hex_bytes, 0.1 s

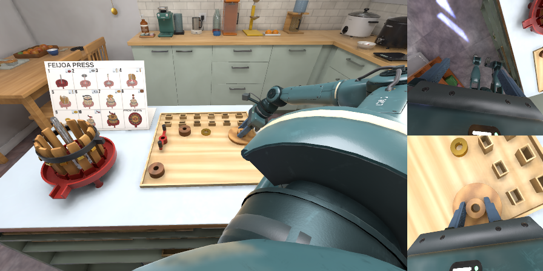R 161 475 572, -48 87 12, 25 0 97, 41. L -438 168 -9, 0 100 0, 65 0 76, 110. Base. Head -50 41. Camera 510, 0 66 75, 100 0 0

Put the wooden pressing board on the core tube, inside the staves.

8727DA7AC7FC80080BB8A800800800800800800000800800800800800
